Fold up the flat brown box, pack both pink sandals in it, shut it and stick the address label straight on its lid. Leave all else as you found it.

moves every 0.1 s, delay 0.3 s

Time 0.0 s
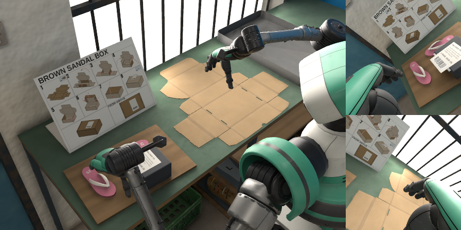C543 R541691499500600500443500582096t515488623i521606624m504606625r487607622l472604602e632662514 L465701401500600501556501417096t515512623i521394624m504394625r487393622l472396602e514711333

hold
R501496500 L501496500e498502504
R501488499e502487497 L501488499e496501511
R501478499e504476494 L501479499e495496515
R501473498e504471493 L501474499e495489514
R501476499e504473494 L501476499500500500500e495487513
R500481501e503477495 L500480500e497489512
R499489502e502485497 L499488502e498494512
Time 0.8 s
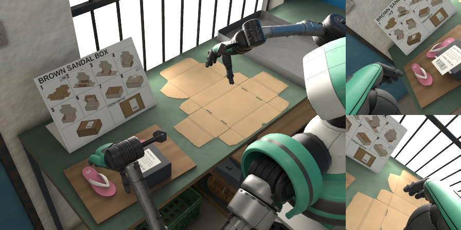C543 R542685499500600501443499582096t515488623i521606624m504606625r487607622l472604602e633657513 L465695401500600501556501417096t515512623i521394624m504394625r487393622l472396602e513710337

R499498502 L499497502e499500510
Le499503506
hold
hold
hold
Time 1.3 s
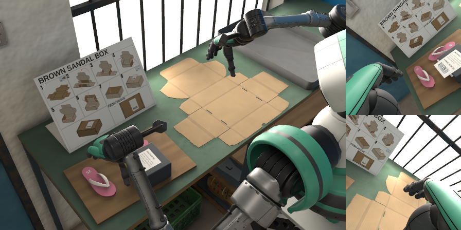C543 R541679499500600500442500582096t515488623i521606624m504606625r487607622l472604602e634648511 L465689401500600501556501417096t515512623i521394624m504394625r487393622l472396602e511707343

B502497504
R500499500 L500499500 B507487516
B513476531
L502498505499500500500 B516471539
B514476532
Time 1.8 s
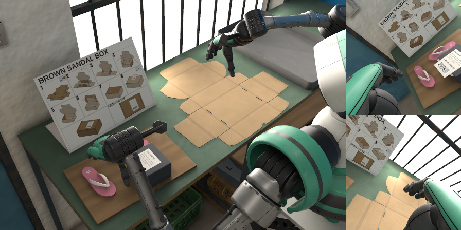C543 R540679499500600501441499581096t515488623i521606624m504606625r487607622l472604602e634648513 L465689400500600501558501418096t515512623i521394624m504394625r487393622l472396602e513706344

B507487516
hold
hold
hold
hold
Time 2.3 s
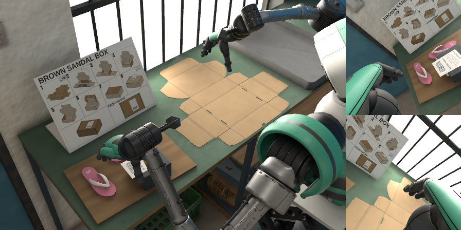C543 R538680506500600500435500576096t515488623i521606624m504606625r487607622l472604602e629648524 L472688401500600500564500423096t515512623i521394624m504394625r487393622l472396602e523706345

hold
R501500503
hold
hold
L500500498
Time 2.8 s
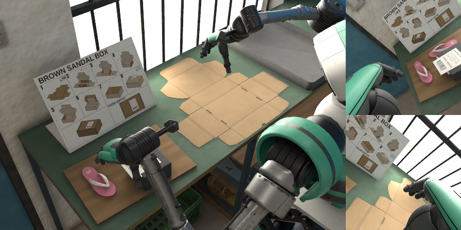C543 R538679504500600500435500576096t515488623i521606624m504606625r487607622l472604602e629648524 L471689399500600500564500423096t515512623i521394624m504394625r487393622l472396602e523706345

hold
R501500501499500500500
R499502497497500501500
R497505490493499502500
R496508483487499503500
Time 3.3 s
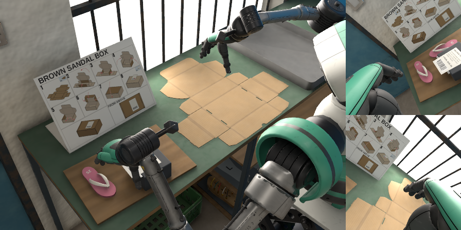C543 R537679503500600500435500576096t515488623i521606624m504606625r487607622l472604602e629648523 L471689398500600501564500423096t515512623i521394624m504394625r487393622l472396602e523706345

R495509477481499504500e503510504
R494509471476500505500e502513504
R493507464470500506500e503518505
R493503459464501507500e504524506
R493494456458503507500e507523506
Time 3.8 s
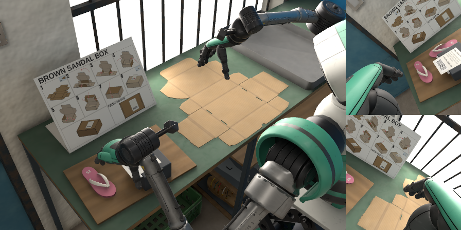C543 R535682495495598480433512574096t515488623i521606624m504606625r487607622l472604602e629651525 L471689398500600501564500423096t515512623i521394624m504394625r487393622l472396602e523706345

R494486455452506506500e508529506 L500500500
R495474458447508504500e508531505
R495463466442510502500e510534504
R495452479437513500500e513536503
R495444497432515498500e516538502
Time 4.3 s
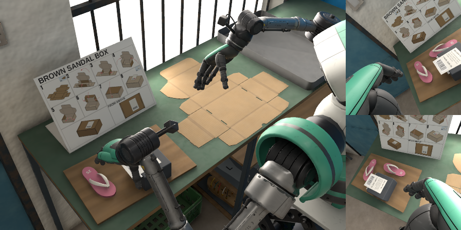C543 R531677469481553417434556551096t515488623i521606624m504606625r487607622l472604602e632666528 L471689398500600501564500423096t515512623i521394624m504394625r487393622l472396602e523706345

R494441519428516495500e519539500
R494444543425517492500e520540497
R494453567422517489500e522540495
R495471589419517486500e524540493
R498494606417516485500e526539491
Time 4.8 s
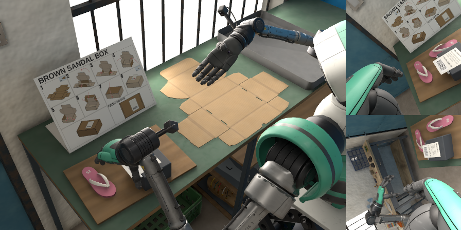C543 R527646471456449426442579479096t515488623i521606624m504606625r487607622l472604602e640683528 L471689398500600501564501423096t515512623i521394624m504394625r487393622l472396602e523706345

R503520615416517484500
R510549615415517484500
R519575607416517484500
R529598593417517484500e532530481
R540611575419519484500
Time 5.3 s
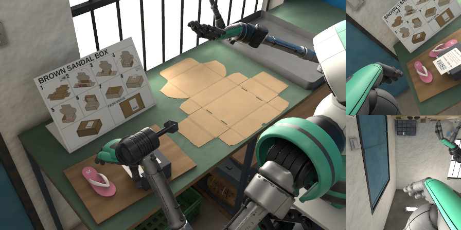C543 R526646527433440544439510422096t515488623i521606624m504606625r487607622l472604602e653701524 L471689398500600501564500423096t515512623i521394624m504394625r487393622l472396602e523706345

R553616557423522484500e534521480
R569605547432525484500e535515481
R582582542445526484500e536509483
R587555537458525485500e534502487
R586535528467521486500e531497489
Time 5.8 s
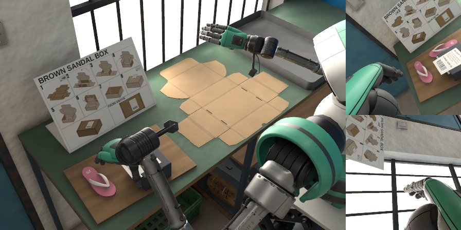C543 R550704565457553573414453483096t515488623i521606624m504606625r487607622l472604602e671712514 L471689398500600501564500423096t515512623i521394624m504394625r487393622l472396602e523706345

R581523518472518487500e528494490
R575515509475514488500e525492492
R568509501477511489500e523491493
R562503496479509490500e521490494
R555498492482507491500e518489495
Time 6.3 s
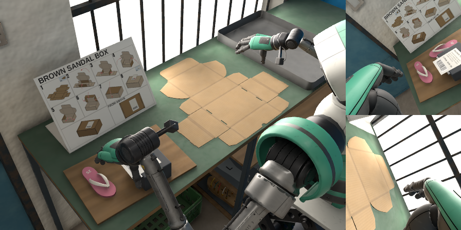C543 R590724576490591540409475533096t515488623i521606624m504606625r487607622l472604602e684711509 L471689398500600501564500423096t515512623i521394624m504394625r487393622l472396602e523706345

R548495489484505492500e516489496
R540492487486503493500
R534491488487502494500
R528491489489502495500
R522492490492501496500
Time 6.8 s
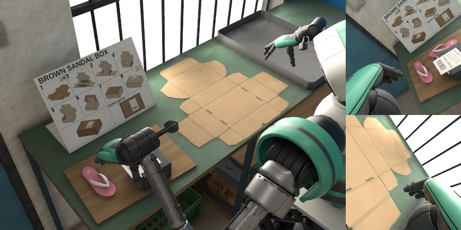C543 R618725571507599509412502548096t515488623i521606624m504606625r487607622l472604602e695707505 L471689398500600501564500423096t515512623i521394624m504394625r487393622l472396602e523706345

R516493492494500497500
R511495495496500498500
R506497498e504495500
R503499499499500499500
hold
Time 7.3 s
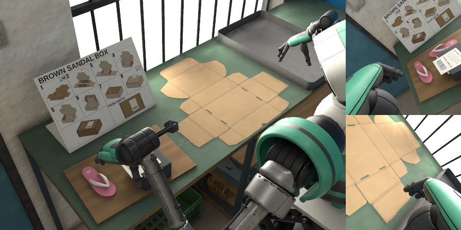C543 R630721565513599494414514548096t515488623i521606624m504606625r487607622l472604602e699704504 L471689398500600501564500423096t515512623i521394624m504394625r487393622l472396602e523706345

hold
hold
R488508514t500504501i500497501m500496500r500496500l500497502 L506508520499502500500t500497501i500503501m500504500r500504500l500503502e501497496
R476516528t500509501i500491501m500490500r500491500l500493504 L512517540499503499500t500491501i500509501m500509500r500510500l500507504e500496496
R470521537t500511501i500489501m500488500r500488500l500491504e473496524 L516522551498504499500t500488501i500511501m500512500r500512500l500509504
R469522537t500512500i500488500m500488500r500488500l501491504 L515522552498504499500t500488500i500512500m500512500r500512500l501509504
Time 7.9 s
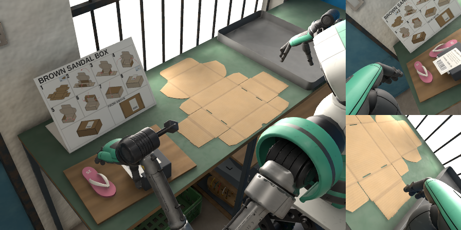C543 R632721564514599492414516548096t515488623i521606624m504606625r487607622l472604602e700702504 L471689398500600501564500423096t515512623i521394624m504394625r487393622l472396602e523706345

R468522536t500509501i500497500m500498500r500495500l500496502 L516522551499504500500t500496500i500501500m500501500r500505500l500504502
R469521535t500501500m500499500l500497501 L516522550499504499500t500484501i500508501m500505500r500504500l500503501
R470523534t500504500i500499500m500499500r500498500l500498501 L516521550499504499500t500498500i500499500m500501500
R472527532t500517499i500491500m500494500 L515521550500504500500t500489500i500505500m500504500r500501500
R478533524t499500500i500499500m500498500 L515520548500504500500t500505499i500498499
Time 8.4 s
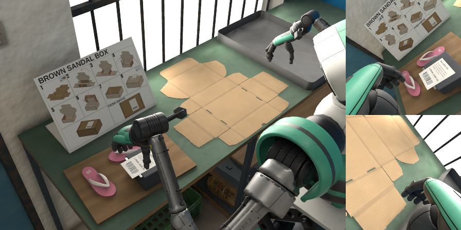C543 R616732582514599491414517548074t515504625i521592626m504593625r488592622l472593608e682702517 L479700423502600497559496419075t515498625i521407626m504407625r488409622l472407608e519700345

R485537516t500495500i500501500m500499500 L514520545500504499500i500501499m500501500l501502501e480484519
R493535508i500502500 L514520544500503499500e483508534
R498529503 L515521549500504499500l500501500e487528547
R500518500 L516520552499504499500l500499500
L517521552499505499500
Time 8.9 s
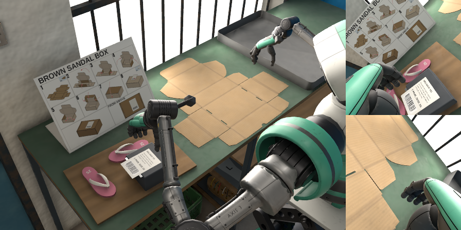C543 R606747594514599491414517548069t515506625i521590626m504589625r488590622l472592608e666706520 L487711447503600493553492415068t515494624i521411625m504411625r488410622l473409609e509692353

L517522551499505500500
L517522551499504500500
L517522550499504500500
L517522550499504499500
L516522550499504500500
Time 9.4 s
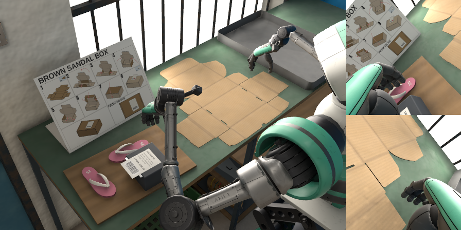C543 R605754594514599492414516548070t515505625i521589626m504589625r488590622l472591608e666707519 L496721472504599490546489412069t515495624i521411625m504411625r488410622l473409608e507705379

L516522551499504500500
L516523550499504500500
L515524549499504499500
L513532540500504500500
L510541529500503500500
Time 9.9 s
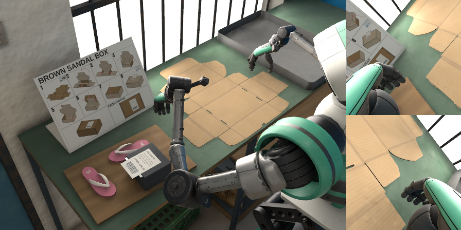C543 R606754594514599492414516548070t515505625i521589626m504589625r488590622l472591608e666707519 L504733497505599487539486409069t515495624i521411625m504411625r488410622l473409608e512709403

L506541515
L503533506
L500521500
hold
hold
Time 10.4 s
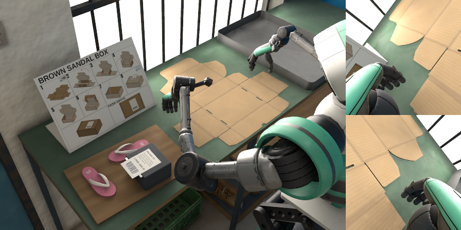C543 R606754595514599492414516548070t515505625i521589626m504589625r488590622l472591608e666707519 L510748512506599484535483408069t515495624i521411625m504411625r488410622l473409608e518711414

R500500500
L500500500
hold
R500501500 L501501500
R500502500 L501502500
L500502499
R501502499 L500502499
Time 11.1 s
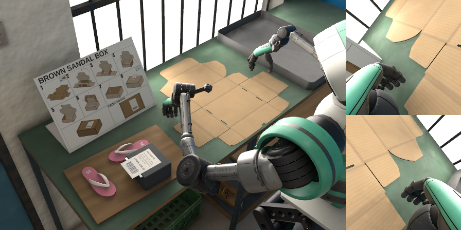C543 R605754595514599492414516548070t515505625i521589626m504589625r488590622l472591608e666707519 L510754513506599485535484408069t515495624i521411625m504411625r488410622l473409608e519713413

R501502499
L500502500
R500501500 L500502500
R500502500
R500502500 L500501499
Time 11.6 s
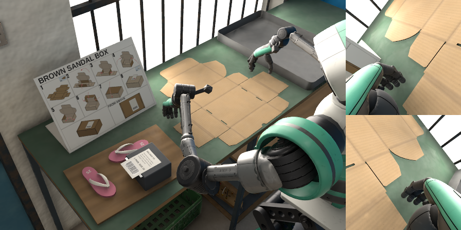C543 R606755594514599492414516548070t515505625i521589626m504589625r488590622l472591608e666707519 L510755512506599485535484408069t515495624i521411625m504411625r488410622l473409608e519714413

R500502499 L500502499
R500502499 L500502499
hold
hold
hold
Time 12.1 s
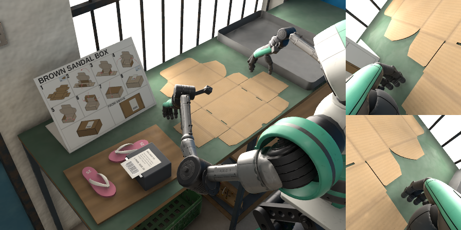C543 R606756594514599492414516548070t515505625i521589626m504589625r488590622l472591608e666707518 L510756512506599485535484408069t515495624i521411625m504411625r488410622l473409608e520714412

L500500500
R501500500 L500501500
R501501500
R501502500 L501502499
R500502500
R500502499 L500503499
hold
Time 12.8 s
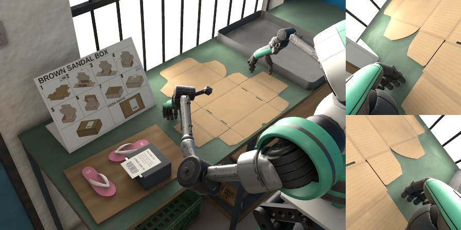C543 R606757594514599492414516548070t515505625i521589626m504589625r488590622l472591608e666707518 L510756512506599486535485408069t515495624i521411625m504411625r488410622l473409608e520714412

hold
R500500501 Li500499500
Li500499501
hold
hold
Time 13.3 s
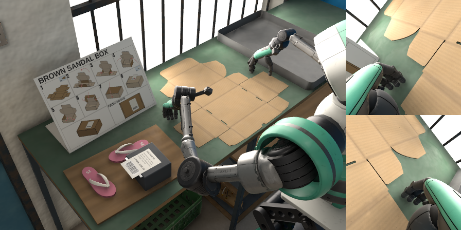C543 R606757594514599492414516548070t515505625i521589626m504589625r488590622l472591608e666708518 L510757512505599486535485408069t515495624i521411625m504411625r488410622l473409608e520714412

R500501500 L500502499
R500502500 Li500498500
R500502500
R500503500
hold
hold
Li500499499
Ri500501499
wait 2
R507502492 L507502494
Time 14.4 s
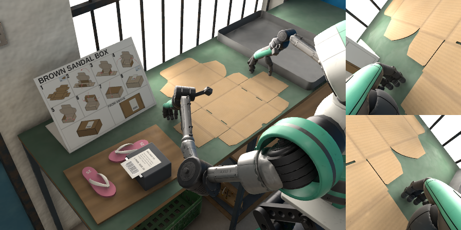C543 R606758594513599493414515548069t515505625i521589626m504589625r488590622l472591608e666708518 L510756512505599486535485408069t515495624i521411626m504410625r488410622l473409608e520714412

R513502484499501499500i500500501 L514502487498501500500
R516502476 L517502478
R515502471 L516502471
R514502468 L514502468i500501501
R513502467i501497500 L513502467i500502501m500501500
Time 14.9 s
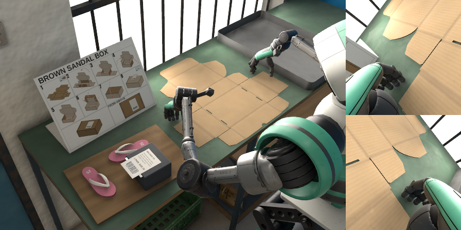C543 R608758592513599493414515548070t515505625i521590625m504590625r488590622l472591608e670709516 L512757510505599486535485407070t515495624i521409625m504410625r488410622l473409608e520715410

R513502467 L513502467i500504501
R514502467i501497500 L514503467
R514502467 L514503468i500505500
R513502468i500498500 L513503469i500505500
R510502474 L511502474i500505500
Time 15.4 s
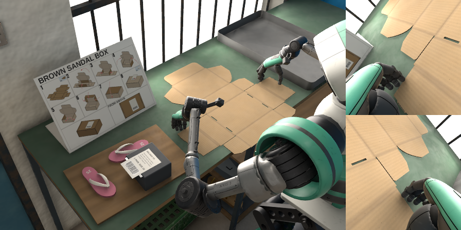C543 R615758575513599493414515549070t515505625i521590625m504590625r488590622l472591608e690709507 L520756493505599486534485407071t515495624i521408625m504411625r488410622l473409608e518719392

R508502481 L508502481
R504502490 L505502490
R501500497 L503500496499500499500i500503501
R492485504499502499500 L508489502501504498500
R482469510499504499500 L516479505504509498500
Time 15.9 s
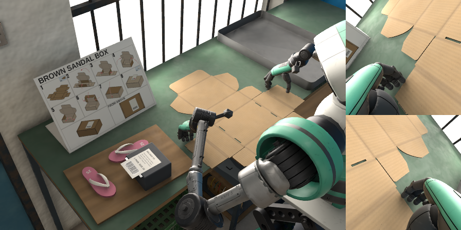C543 R620758563513599493414515549070t515505625i521589625m504590625r488590622l472591608e698707502 L525756482505599486534485407069t515495624i521411625m504411625r488410622l473409608e518719383

R471461515500508499500i500501500 L526479506506514497500i500499500
R464466516499510499500 L534490504507516496500i500497499
R460471517499511499500 L538497503508518496500
R457476518500511500500 L539498502509518496500
R455484521501509500500 L539498502509518496500
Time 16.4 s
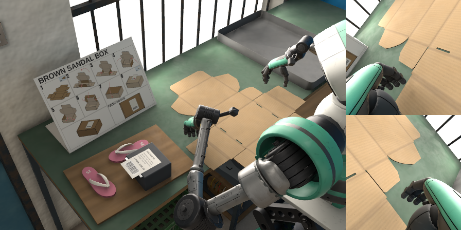C543 R614748566514599491417517554069t515505625i521588625m504589625r488590622l472591608e693706507 L531750482506599490524488404068t515495624i521414626m504411625r488410622l473409608e517718382

R454492522501506501500 L538498502509517496500
R454499524501504501500 L538498503509517496500
R454502524502503501500 L538497503509518495500
R454503525502503501500 L538498503509518495500
R454504525502503502500 L538498502509518496500
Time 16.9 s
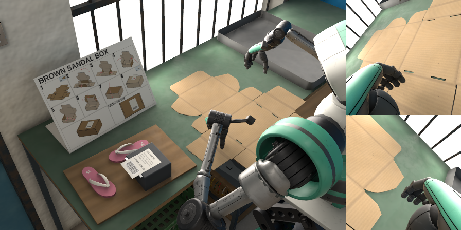C543 R592738576513598488427518566070t515505625i521589625m504589625r488590622l472591608e669708518 L551749484511599502493503400069t515495624i521411625m504411625r488410622l473409608e519720380

R453504525502503502500 L538498502509517496500
R456504523502503502500 L538498503509517496500
R472503515502502501500 L538499503509518496500
R490502506 L538498503509518496500
L539498503509518496500
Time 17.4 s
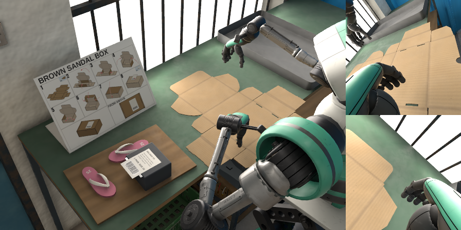C543 R568739588511599488431516570070t515505625i521589625m504589625r488590622l472591608e642702522 L570747485520597513463520409069t515495624i521411625m504411625r488410622l473409608e522723380

L538500503508517496500
L533511502507515496500
L526521502506512497500
L515521500504507498500
L506513500
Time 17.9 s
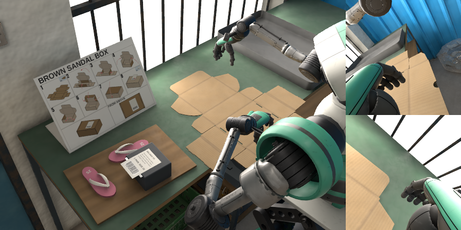C543 R561740592510599489432515572070t515505625i521589625m504589625r488590622l472591608e633697522 L592747487532592520438537431069t515495624i521411625m504411625r488410622l473409608e526726388

L500509499
R500500500 L500509499
L500509500
L500508500t501501500
L500506500t501502500
